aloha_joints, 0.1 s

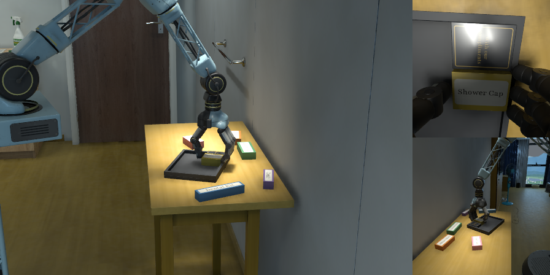R joints -5 50 -8 99 12 32 30, 746 -13 51, 0 0 -100, 77 -64 0, 75, tips 0 -51 176, 30 48 178, 0 48 178, -30 47 178. Torso joints 570. Camera -148 -1823 780, 41 86 -31, 90 -43 0
[-0.090, 0.876, -0.146, 1.725, 0.209, 0.558, 0.516, 0.50, 0.000, -0.051, 0.176, 0.030, 0.048, 0.178, 0.000, 0.048, 0.178, -0.030, 0.047, 0.178, 0.570]

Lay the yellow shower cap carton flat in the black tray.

[-0.090, 0.875, -0.146, 1.725, 0.208, 0.558, 0.516, 0.53, 0.000, -0.053, 0.176, 0.030, 0.050, 0.178, 0.000, 0.050, 0.178, -0.030, 0.050, 0.178, 0.570]
